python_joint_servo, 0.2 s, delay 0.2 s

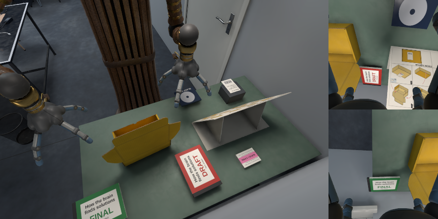R joints 85 59 -110 124 53 -84 -13, 511 -328 221, 12 9 -99, 54 83 14, 195, tips 0 -137 159, 138 0 162, 0 137 162, -138 0 162. L joints -30 -23 27 142 12 -112 -21, 386 248 222, 15 -4 -99, -83 54 -15, 195, tips 0 126 167, 133 0 165, 0 -133 165, -133 0 165. Torso joints 554. Base. Camera 925 29 849, -57 12 -81, 23 97 -2
right.servo_j([1.487, 1.030, -1.922, 2.161, 0.917, -1.458, -0.233])
right.gripper.move(0.195)
right.move_thumb(0.000, -0.137, 0.159)
right.move_index(0.138, 0.000, 0.162)
right.move_middle(0.000, 0.137, 0.162)
right.move_ring(-0.138, 0.000, 0.162)
left.servo_j([-0.526, -0.395, 0.466, 2.475, 0.215, -1.946, -0.369])
left.gripper.move(0.195)
left.move_thumb(0.000, 0.126, 0.167)
left.move_index(0.133, 0.000, 0.165)
left.move_middle(0.000, -0.133, 0.165)
left.move_ring(-0.133, 0.000, 0.165)
torso.move(0.554)
base.move(0.000, 0.000, 0.000)

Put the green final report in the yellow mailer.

right.servo_j([1.489, 1.028, -1.938, 2.187, 0.903, -1.477, -0.206])
right.move_thumb(0.000, -0.134, 0.161)
right.move_index(0.135, 0.000, 0.163)
right.move_middle(0.000, 0.134, 0.163)
right.move_ring(-0.135, 0.000, 0.163)
left.servo_j([-0.523, -0.420, 0.456, 2.469, 0.221, -1.925, -0.370])
left.move_thumb(0.000, 0.123, 0.171)
left.move_index(0.135, 0.000, 0.163)
left.move_middle(0.000, -0.136, 0.163)
left.move_ring(-0.136, 0.000, 0.163)
